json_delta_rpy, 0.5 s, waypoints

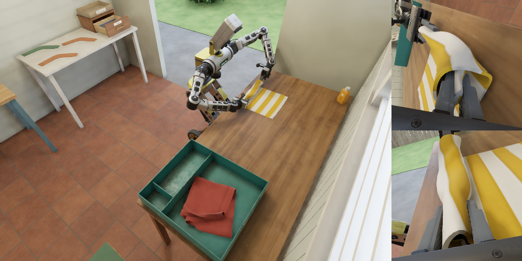R 383 -102 33, -1 95 -31, 100 1 -1, 29. L 381 122 47, 2 -92 -40, -15 39 -91, 8. Base. Camera 944 -1368 1180, -44 51 -74, 79 61 -5

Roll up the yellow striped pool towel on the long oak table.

{"right": {"position": {"x": 0.3, "y": -0.2, "z": 7.7}, "rotation": {"roll": 3.2, "pitch": 0.0, "yaw": 0.0}, "grip": 0.07}, "left": {"grip": 0.06}, "base": {"forward": 0.1, "left": 0.0, "turn_left": 0.0}}
